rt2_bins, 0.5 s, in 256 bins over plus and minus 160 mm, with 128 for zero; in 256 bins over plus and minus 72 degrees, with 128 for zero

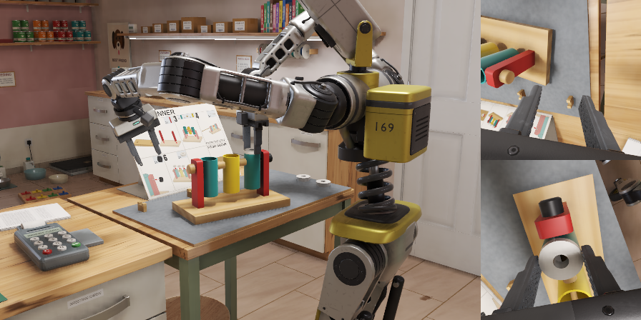R 389 -55 1046, 0 0 -100, -91 42 0, 49. L 489 287 1080, 1 -42 -91, 50 79 -36, 46. Base. Camera -492 1272 1390, 56 -80 -23, -82 -57 -1

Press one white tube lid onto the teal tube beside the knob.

0 128 127 126 128 128 128 165 128 128 128 128 128 128 149 128 128 128
